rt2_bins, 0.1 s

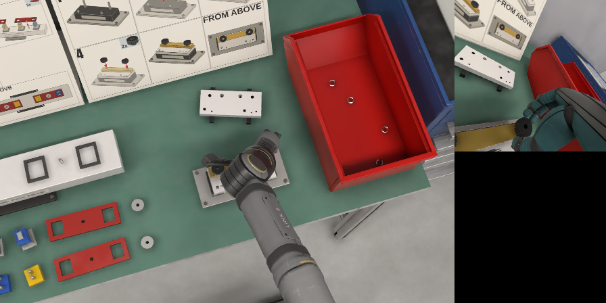R 496 -32 77, 0 1 -100, 66 -75 -1, 31, tips 12 17 104, 20 61 105, 5 61 105. Base. Camera 172 149 1264, 28 -9 -95, -29 -96 1

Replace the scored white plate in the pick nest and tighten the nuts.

0 128 128 128 128 128 86 154 128 128 128 128 128 128 128 128 128 128 128 128
